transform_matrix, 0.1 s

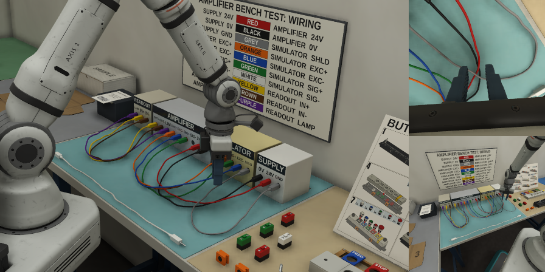R 392 -300 89, 0 0 -100, -90 -43 0, 24. Base. Camera -719 -658 700, 86 31 -40, 35 -94 4
matrix: 0.427 -0.904 -0.003 0.392 -0.904 -0.427 -0.001 -0.300 -0.001 0.003 -1.000 0.089; gripper: 0.024
base: 0.000 0.000 0.000

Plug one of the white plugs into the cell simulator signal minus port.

matrix: 0.281 -0.960 -0.003 0.361 -0.960 -0.281 0.000 -0.294 -0.001 0.003 -1.000 0.090
